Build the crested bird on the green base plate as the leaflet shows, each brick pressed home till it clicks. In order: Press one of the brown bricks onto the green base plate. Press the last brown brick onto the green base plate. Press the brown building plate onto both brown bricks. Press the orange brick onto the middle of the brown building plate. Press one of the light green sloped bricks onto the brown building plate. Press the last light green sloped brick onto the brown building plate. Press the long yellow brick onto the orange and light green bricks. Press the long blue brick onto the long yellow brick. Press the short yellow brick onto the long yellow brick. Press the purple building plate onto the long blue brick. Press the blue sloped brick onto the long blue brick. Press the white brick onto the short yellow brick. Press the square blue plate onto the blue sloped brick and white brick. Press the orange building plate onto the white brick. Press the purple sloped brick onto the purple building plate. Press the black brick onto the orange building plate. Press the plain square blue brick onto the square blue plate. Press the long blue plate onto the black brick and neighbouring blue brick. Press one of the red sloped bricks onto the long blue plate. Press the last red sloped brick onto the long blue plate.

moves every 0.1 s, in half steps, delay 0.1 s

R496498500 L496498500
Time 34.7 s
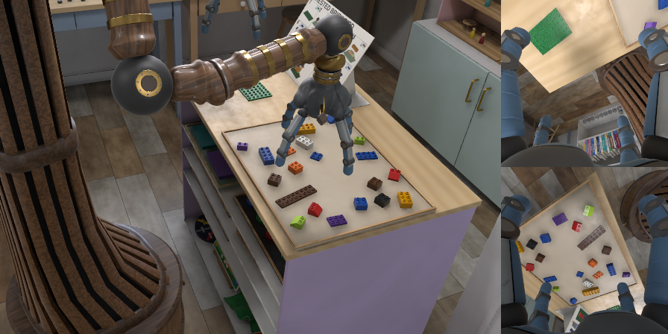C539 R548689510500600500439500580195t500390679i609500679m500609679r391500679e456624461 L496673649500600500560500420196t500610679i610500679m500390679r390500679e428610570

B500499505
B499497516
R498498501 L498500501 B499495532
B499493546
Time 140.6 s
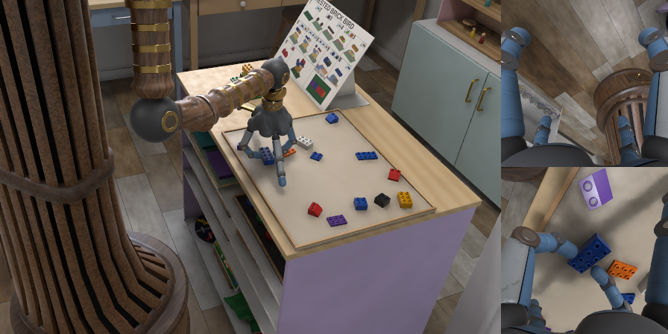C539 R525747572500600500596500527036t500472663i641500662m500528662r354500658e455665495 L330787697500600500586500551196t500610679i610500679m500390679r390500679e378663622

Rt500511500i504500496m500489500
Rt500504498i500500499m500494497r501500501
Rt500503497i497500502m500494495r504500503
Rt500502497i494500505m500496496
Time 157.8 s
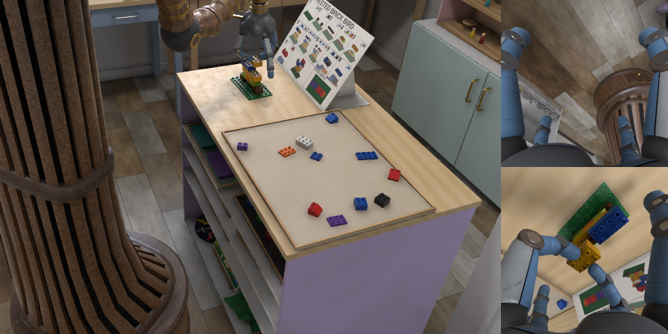C539 R515722678500600499590501544024t500478663i616500677m500522663r385500677e460658590 L330787698500600500586500551196t500610679i610500679m500390679r390500679e378663622

R501508497
hold
hold
hold
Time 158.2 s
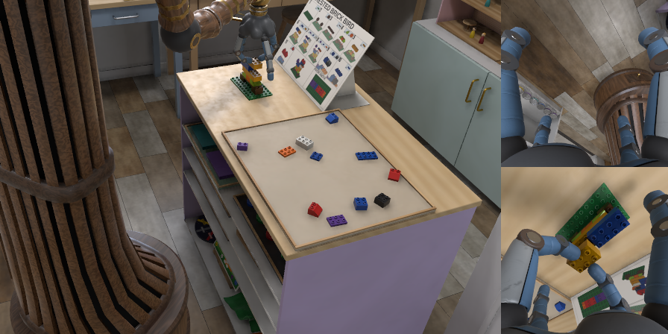C539 R515723678500600500590500545024t500478663i616500677m500522663r385500677e460658590 L330787697500600500586500551196t500610679i610500679m500390679r390500679e378663622

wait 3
R502498495
hold
R501500497
hold
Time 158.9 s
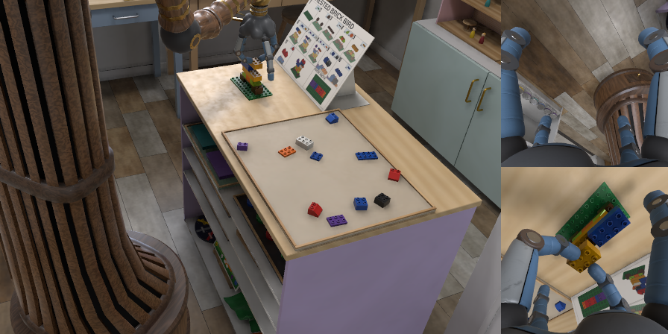C539 R515723678500600500590500545024t500478663i616500677m500522663r385500677e460658589 L330787698500600500586500551196t500610679i610500679m500390679r390500679e378663622

hold
R501510497
R500522496
R501522497
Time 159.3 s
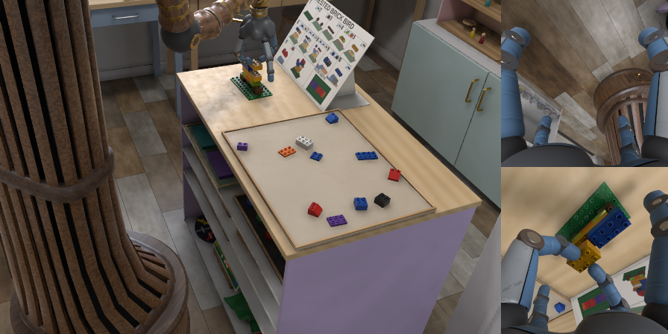C539 R515725678500600500590500545024t500478663i616500677m500522663r385500677e460658590 L330787698500600500586500551196t500610679i610500679m500390679r390500679e378663622

R500514500
R499510498
R499508498
R499508498
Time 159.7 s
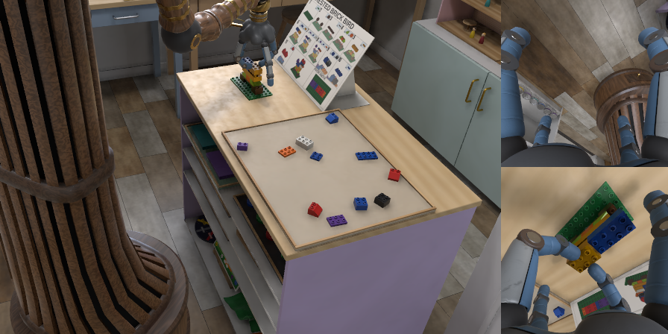C539 R515729678500600500590500545024t500478663i616500677m500522663r385500677e460658589 L330787698500600500586500551196t500610679i610500679m500390679r390500679e378663622

R499506498
R501510497
R501514497
R501520497503502501500
